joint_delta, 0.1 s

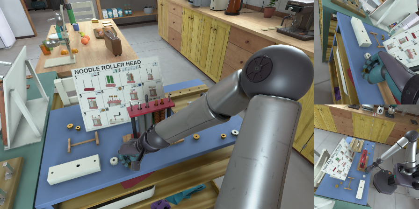R joints 41 39 48 121 32 4 -84, 484 92 22, 3 3 -100, 71 70 4, 12, tips 16 35 124, 21 60 125, 4 63 125, -13 57 122, -28 59 109. Torso joints 606. Base. Camera 42 121 645, 75 -25 -61, -34 -94 -3

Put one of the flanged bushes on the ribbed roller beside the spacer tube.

R500491500500502507503488t501514495i500491497m501494498l500500500 B500500500
